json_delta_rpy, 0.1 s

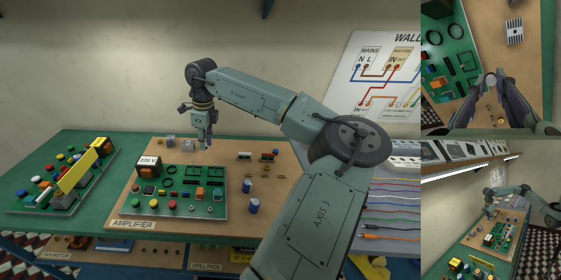R 719 61 116, 2 0 -100, 97 -25 2, 21. Base. Head 4 38. Camera 242 6 504, 79 5 -62, 7 -100 0

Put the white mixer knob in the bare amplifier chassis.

{"arm": {"position": {"x": -29.0, "y": 2.2, "z": 0.7}, "grip": 0.09}}
